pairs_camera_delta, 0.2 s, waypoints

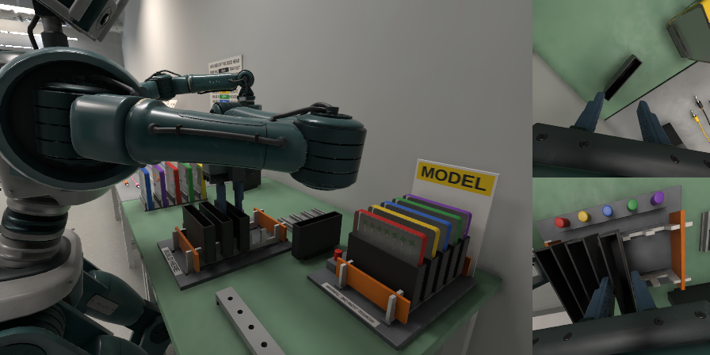R -83 71 631, -1 96 28, 83 -15 54, 30. L -76 -157 1038, -1 96 28, -96 -9 27, 50. Base. Camera 358, 1 -96 -28

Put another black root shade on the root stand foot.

R: position x=+12 y=-28 z=-9 rotation rx=+0.0 ry=+5.0 rz=+1.5 | L: position x=+0 y=+0 z=+0 rotation rx=-0.2 ry=-0.7 rz=-0.2 | base forward=-1 left=+0 turn_left=+0.0
